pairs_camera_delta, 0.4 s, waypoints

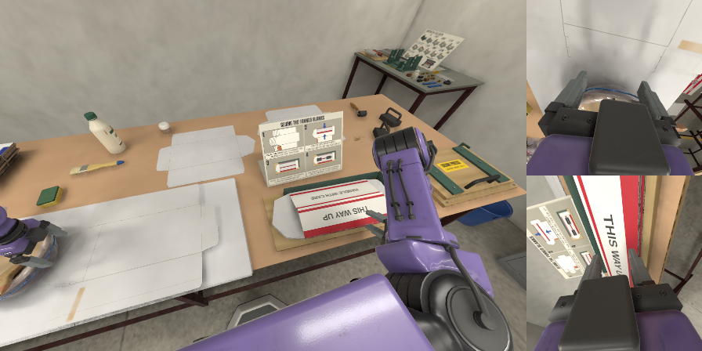R 412 172 674, -31 -24 92, 13 95 29, 50. L -709 245 592, 0 64 76, 25 74 -62, 94. Base. Head -17 50. Camera 1542, 0 -64 -76

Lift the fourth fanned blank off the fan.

R: position x=-6 y=-6 z=-16 rotation rx=+0.1 ry=-0.2 rz=-0.1 | L: position x=-1 y=+1 z=+1 rotation rx=+0.0 ry=+0.1 rz=+0.0 | base forward=+0 left=+0 turn_left=+0.0
